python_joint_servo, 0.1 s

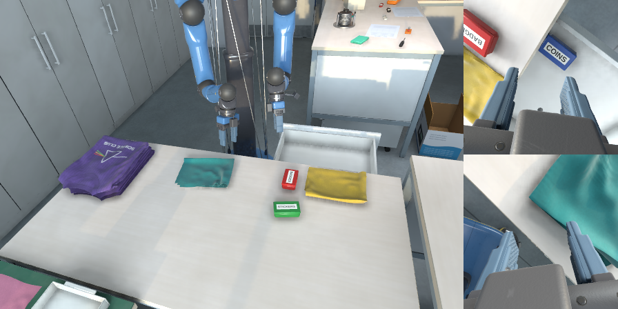R joints -18 4 114 -10 -105 -24, 477 -126 897, 25 -9 -96, 59 -78 22, 57. L joints -19 5 120 -6 -105 -77, 491 101 944, 35 -1 -94, -94 4 -35, 50. Torso joints 696. Base. Camera 1588 -155 1713, -78 3 -63, 10 99 -8
right.servo_j([-0.313, 0.064, 1.981, -0.170, -1.832, -0.415])
right.gripper.move(0.057)
left.servo_j([-0.325, 0.092, 2.087, -0.106, -1.836, -1.338])
left.gripper.move(0.050)
torso.move(0.696)
base.move(0.000, 0.000, 0.000)

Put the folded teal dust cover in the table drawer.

right.servo_j([-0.231, 0.040, 2.009, -0.146, -1.831, -0.595])
right.gripper.move(0.055)
left.servo_j([-0.405, 0.144, 1.997, -0.106, -1.826, -1.298])
